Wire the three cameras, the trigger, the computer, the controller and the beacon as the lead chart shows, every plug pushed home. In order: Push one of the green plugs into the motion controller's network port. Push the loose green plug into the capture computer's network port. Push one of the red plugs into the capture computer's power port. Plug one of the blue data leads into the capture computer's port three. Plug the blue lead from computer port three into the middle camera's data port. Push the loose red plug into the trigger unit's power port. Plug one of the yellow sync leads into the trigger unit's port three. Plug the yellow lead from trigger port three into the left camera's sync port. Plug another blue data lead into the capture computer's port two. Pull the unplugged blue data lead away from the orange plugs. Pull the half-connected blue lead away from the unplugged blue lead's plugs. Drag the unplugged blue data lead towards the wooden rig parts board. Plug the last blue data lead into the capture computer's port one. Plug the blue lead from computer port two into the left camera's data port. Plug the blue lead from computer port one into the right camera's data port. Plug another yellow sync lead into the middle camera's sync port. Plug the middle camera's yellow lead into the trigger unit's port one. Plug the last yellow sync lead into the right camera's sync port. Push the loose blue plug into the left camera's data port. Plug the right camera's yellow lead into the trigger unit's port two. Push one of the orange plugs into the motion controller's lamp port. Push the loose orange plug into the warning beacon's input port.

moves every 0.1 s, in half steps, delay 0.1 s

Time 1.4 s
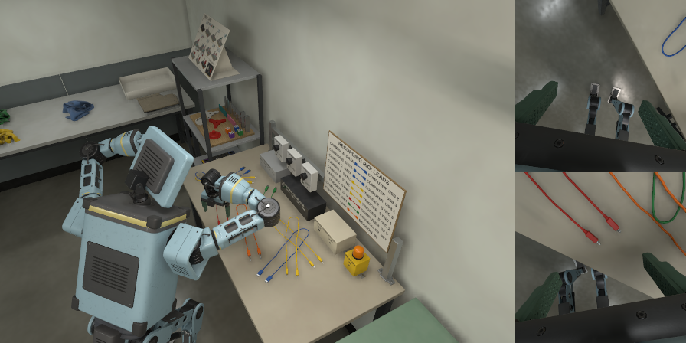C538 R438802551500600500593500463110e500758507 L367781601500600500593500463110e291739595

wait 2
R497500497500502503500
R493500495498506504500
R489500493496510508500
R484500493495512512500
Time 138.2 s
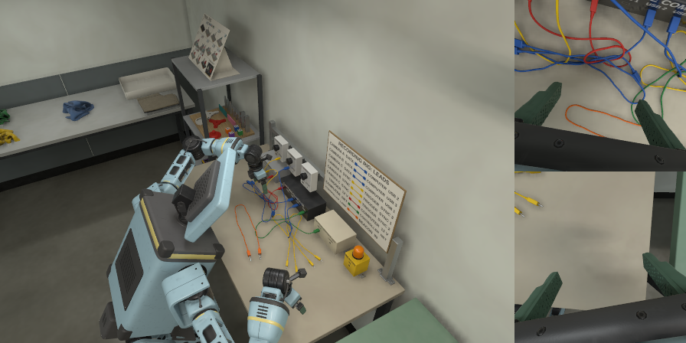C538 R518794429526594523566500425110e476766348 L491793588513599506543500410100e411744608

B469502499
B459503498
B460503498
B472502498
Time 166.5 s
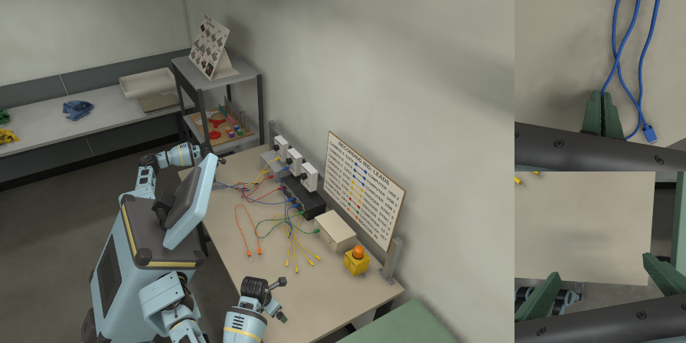C538 R501794421526594522565500424110e459766341 L422820637507600498464501407002e346769609

L446442530508500488500
L438442535510500487500
L440440535511498485500
L449434536513496484500
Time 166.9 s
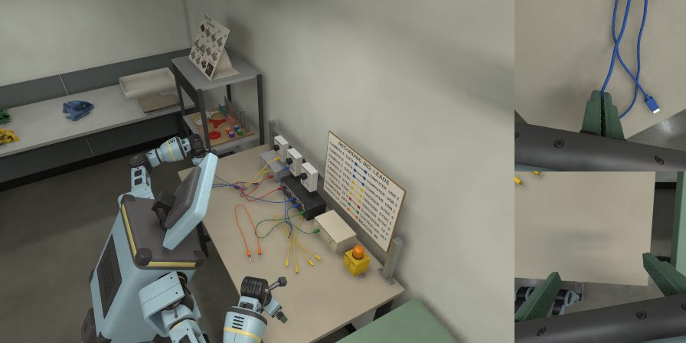C538 R501794421526594523565500424110e459766341 L411807643516599504464510407002e334767606

L460424536514494483500
L473418536516492481500
L489414536517490480500
L511418541516488479500
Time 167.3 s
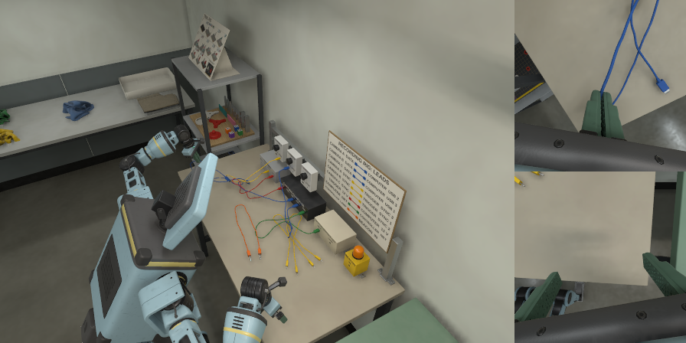C538 R501794421526594523565500424110e459766341 L403791651529595516471524407002e327766603

L533424542513486478500
L556440544507484481500
L572456541503482482500
Re502500499 L582470538500482484500e566480522
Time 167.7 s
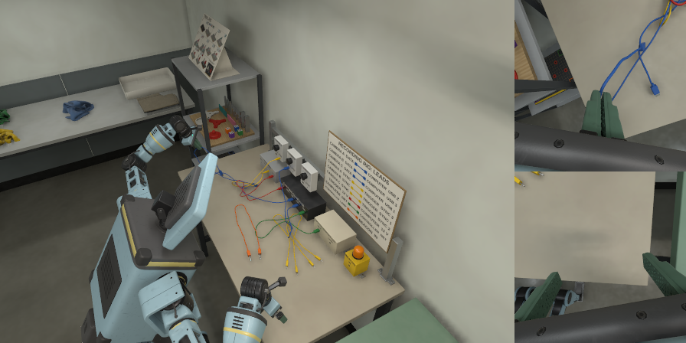C538 R501794421526594522565500424110e459766341 L412776660540588526486534407002e337765607

L587482534497482487500
L589494524492484491500
L584516515488484495500
L549542511485486504500
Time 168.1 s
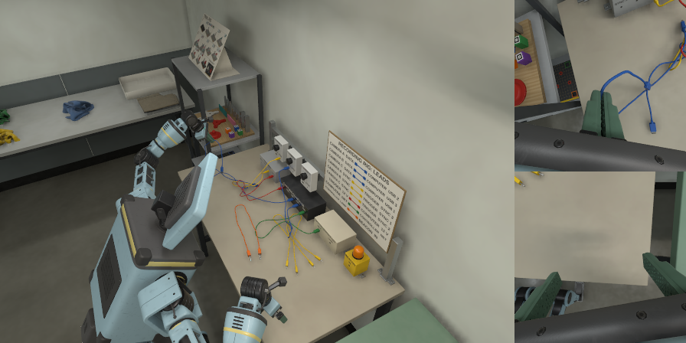C538 R501794421526594522565500424110e459766341 L430773666544586527500530404002e353761610

L504566507485490513500
L463576505486494517500
L440574504487498519500
L433572502487500522500
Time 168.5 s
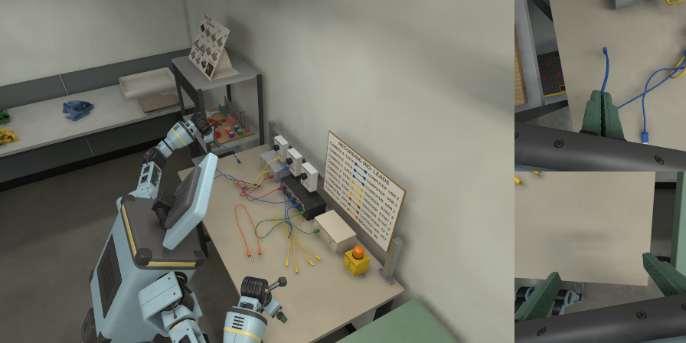C538 R501794421526594523565500424110e459766341 L429786668534592520504520402002e354763610

L438572501486500520500
L439574499486500520500
L439576499486500520500
L448572500487500516500
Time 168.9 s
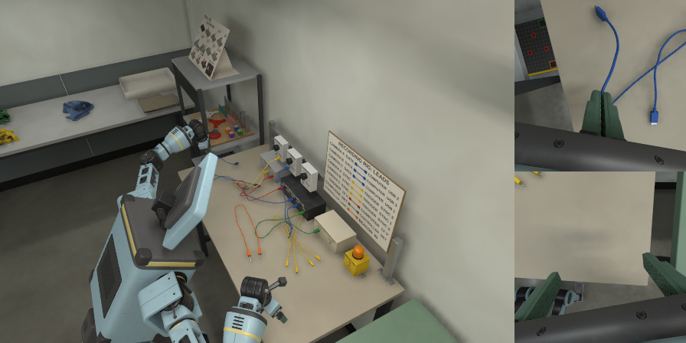C538 R501794421526594523565500424110e459766341 L416802668519598510502510401002e351767610

L460564500489500515500
L474554501491500511500e504504502
L486548499494500508500e507502502
L494546500497500505500
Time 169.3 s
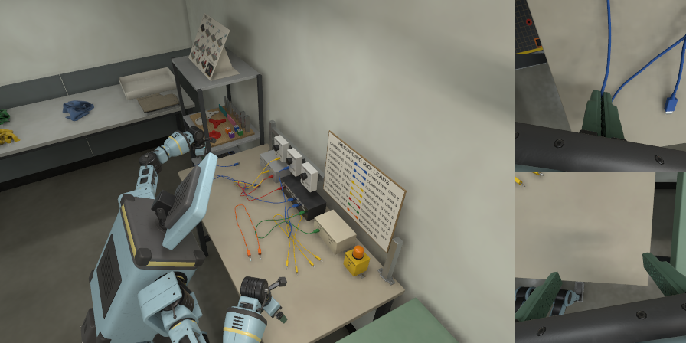C538 R501794421526594523565500424110e459766341 L409814668511599503501503400002e351768610

L497546500497500503500
L500538500497500503500
L500530500497500503500
L500516500
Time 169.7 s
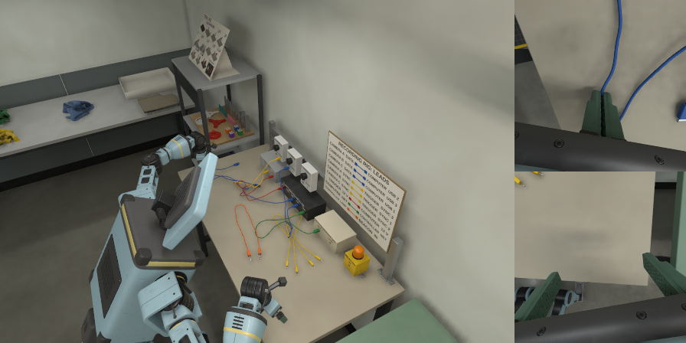C538 R501794421526594523565500424110e459766341 L408824668507600500501500400002e353770610

hold
hold
hold
hold
L500500500500500500516
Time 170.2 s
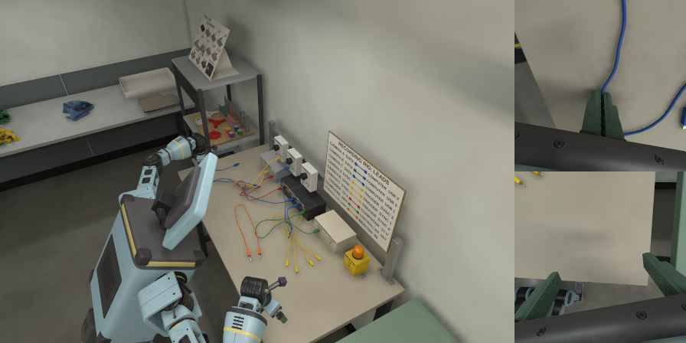C538 R501794421526594523565500424110e459766341 L408826668507600500501500400002e353770610

hold
hold
hold
L503494495
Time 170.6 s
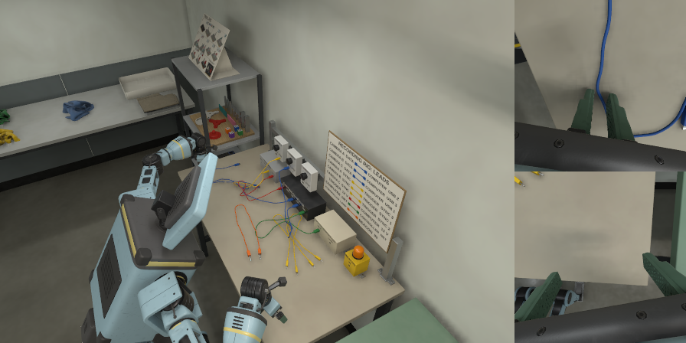C538 R501794421526594523565500424110e459766341 L408826668507600500501500400018e353770610

L508484488
L513466478
L517446470
L518436469
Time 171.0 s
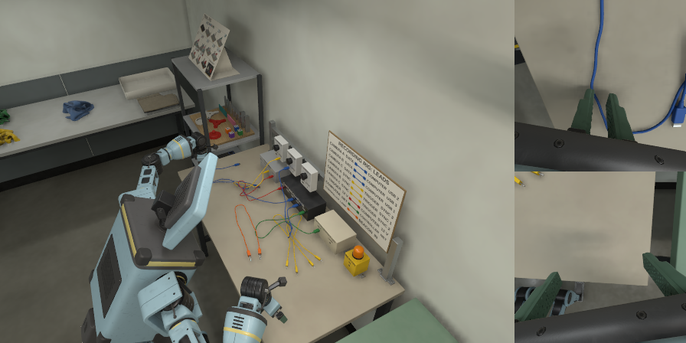C538 R501794421526594523565500424110e459766341 L410821665507600500501500400018e351769610

L518436469
L513450476
L508466485
L506482492
